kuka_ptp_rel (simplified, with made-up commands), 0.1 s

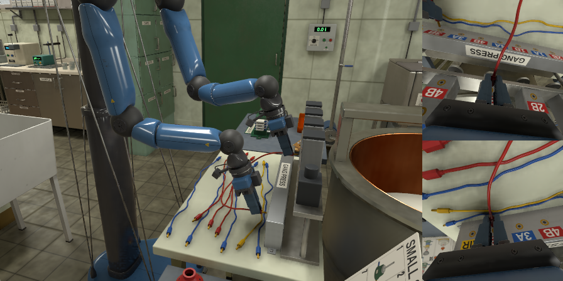R joints -7 2 88 -2 -67 6, 524 -171 54, 37 1 -93, -2 100 1, 11. L joints -27 21 85 -10 -86 27, 591 1 184, 38 1 -93, -2 100 0, 11. Torso joints 801. Base. Camera 646 -945 584, -30 88 -37, 95 32 0

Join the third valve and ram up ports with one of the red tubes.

R: PTP_REL {A1 -0.18, A2 0.46, A3 -0.76, A4 -0.56, A5 0.84, A6 0.23}
R: GRIP(0.0)
L: PTP_REL {A1 0.26, A2 0.69, A3 -1.07, A4 0.08, A5 0.43, A6 -0.17}
L: GRIP(0.2)
